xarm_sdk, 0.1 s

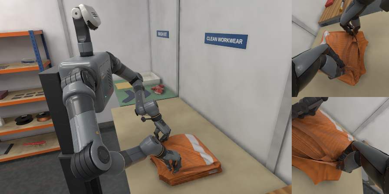R 439 -133 91, 6 1 -100, 95 29 6, 2, tips 15 34 125, 24 51 125, 6 54 126, -13 48 121. L 387 32 137, -19 10 -98, -86 46 21, 2, tips 15 -27 123, 23 -44 122, 6 -47 125, -13 -48 121. Base. Camera 358 -856 791, -4 92 -38, 100 2 -6
right.set_servo_cartesian([438.7, -133.0, 90.9, 176.4, 0.3, 107.1])
right.set_gripper_position(20)
right.move_thumb(14.6, 33.7, 124.7)
right.move_index(23.8, 50.9, 125.1)
right.move_middle(5.6, 54.1, 126.1)
right.move_ring(-12.6, 47.6, 121.0)
left.set_servo_cartesian([387.0, 32.1, 137.4, 167.7, -0.2, -118.3])
left.set_gripper_position(16)
left.move_thumb(15.3, -27.2, 123.5)
left.move_index(23.2, -43.8, 122.5)
left.move_middle(5.6, -47.2, 124.6)
left.move_ring(-12.6, -47.8, 121.3)
base.move(0.0, 0.0, 0.0)

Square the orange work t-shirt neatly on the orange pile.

right.set_servo_cartesian([438.7, -133.2, 90.6, 176.5, 0.3, 107.0])
right.set_gripper_position(0)
right.move_thumb(17.9, 52.0, 119.1)
right.move_index(22.8, 42.0, 122.1)
right.move_middle(5.6, 46.9, 122.9)
right.move_ring(-13.1, 48.3, 121.0)
left.set_servo_cartesian([386.1, 32.9, 133.7, 168.4, -0.1, -118.3])
left.set_gripper_position(0)
left.move_thumb(18.2, -39.2, 120.4)
left.move_index(23.3, -40.4, 120.7)
left.move_middle(5.6, -44.0, 123.4)
left.move_ring(-13.1, -48.1, 121.0)
base.move(0.1, 0.0, 0.0)
